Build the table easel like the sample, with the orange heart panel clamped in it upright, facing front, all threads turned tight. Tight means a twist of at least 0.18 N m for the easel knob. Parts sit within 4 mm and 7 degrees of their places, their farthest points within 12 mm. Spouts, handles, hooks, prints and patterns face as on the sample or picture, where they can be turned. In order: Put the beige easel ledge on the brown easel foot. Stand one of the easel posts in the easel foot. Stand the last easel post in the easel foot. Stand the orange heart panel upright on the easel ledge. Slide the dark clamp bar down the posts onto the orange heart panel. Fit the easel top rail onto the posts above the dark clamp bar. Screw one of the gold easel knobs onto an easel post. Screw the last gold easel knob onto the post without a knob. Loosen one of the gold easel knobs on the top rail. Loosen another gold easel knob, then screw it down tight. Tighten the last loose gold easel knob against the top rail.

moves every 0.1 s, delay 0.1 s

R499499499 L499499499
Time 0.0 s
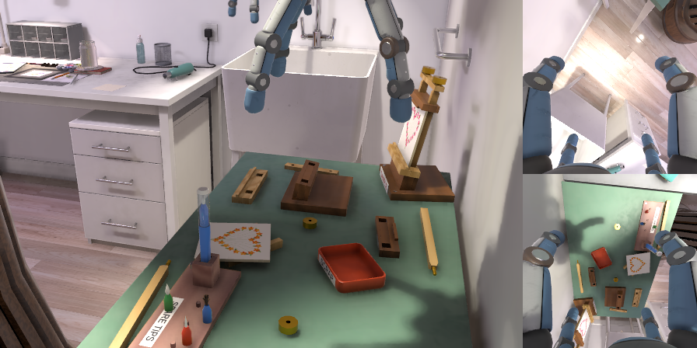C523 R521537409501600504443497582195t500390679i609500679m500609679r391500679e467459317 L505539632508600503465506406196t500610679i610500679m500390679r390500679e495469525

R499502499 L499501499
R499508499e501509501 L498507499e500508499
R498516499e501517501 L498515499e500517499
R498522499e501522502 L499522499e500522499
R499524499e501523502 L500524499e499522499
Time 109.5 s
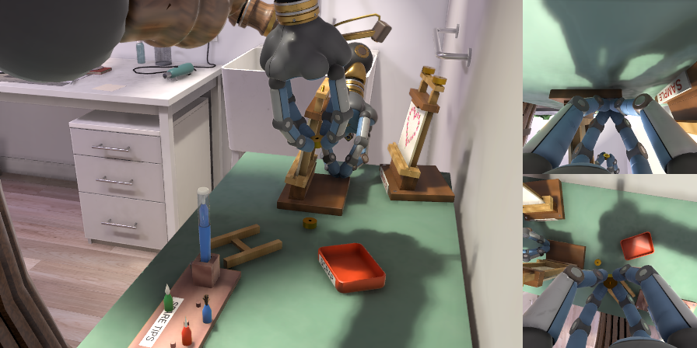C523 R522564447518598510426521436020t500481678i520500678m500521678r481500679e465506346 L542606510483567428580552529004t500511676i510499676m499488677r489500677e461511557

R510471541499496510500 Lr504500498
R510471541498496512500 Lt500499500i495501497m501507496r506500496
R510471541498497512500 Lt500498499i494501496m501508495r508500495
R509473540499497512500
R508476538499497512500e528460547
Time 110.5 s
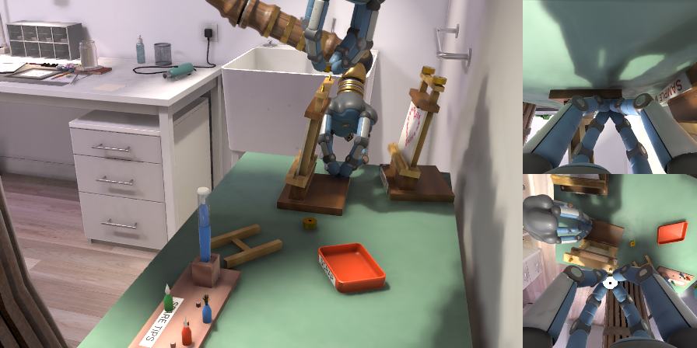C523 R529546485482598504432491427020t500481678i520500678m500521678r481500679e493481389 L542606510483567428580552529004t500511675i510499676m499488677r488500677e460511558

R498504499m500491495 Lt500498499i493501496m501510495r509500495
hold
Li494501497m500508496
Li494501497
hold
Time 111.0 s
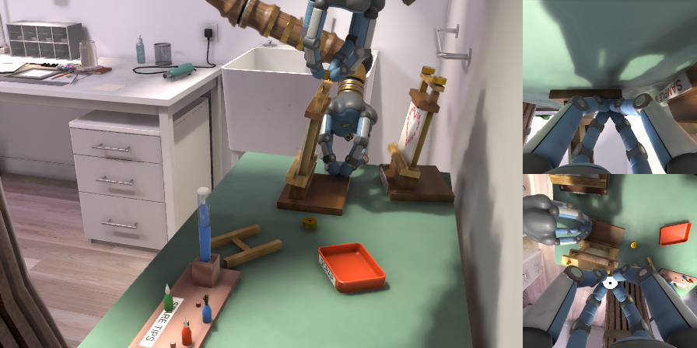C523 R529548485483598505432492427020t500481678i520500678m500521678r481500679e492482389 L542606510483567428580552529004t500511675i510499676m499488677r489500677e460511558

Lm501508495
R499500498
hold
R499499498
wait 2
R498500499
R498502499499500501500
R498505499
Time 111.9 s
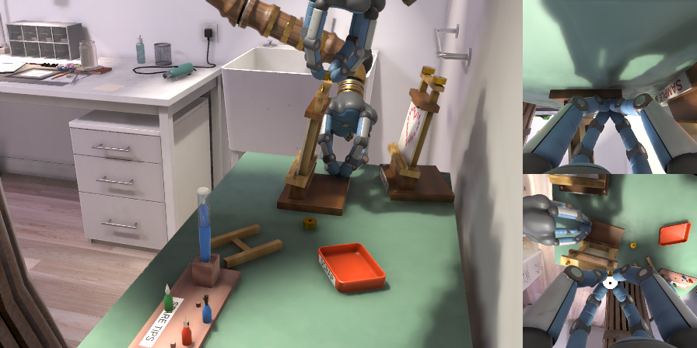C523 R529548485483598505432492427020t500481678i520500678m500521678r481500679e492482388 L542606510483567428580552529004t500511675i510499676m499488677r489500677e460511558

R498506499
R497507499
R498506499
R498504499
R498505499 Lt500498499
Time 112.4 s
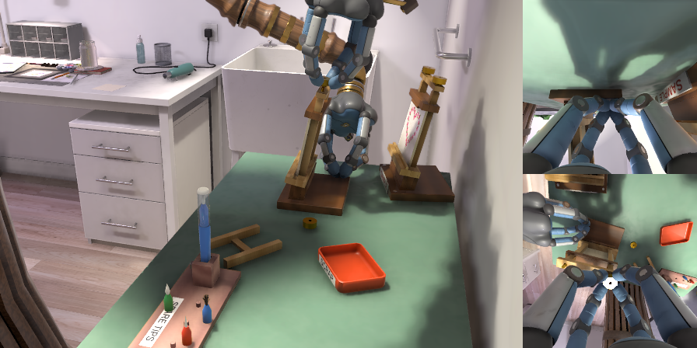C523 R529551485482598504432490427020t500482678i520500678m500521678r481500679e492483389 L542606510483567428580552529004t500511675i510499676m499488677r489500677e460511558

hold
hold
R497503499
R498502499
R498499499
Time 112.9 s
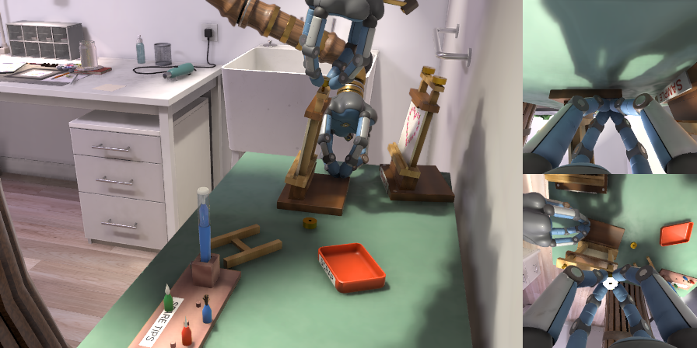C523 R529551485482598504432491427020t500482678i520500678m500521678r481500679e492483389 L542606510483567428580552529004t500511675i510499676m499488677r489500677e461511558

R499496499
R500493499
R500491498
R499493498
R499495499
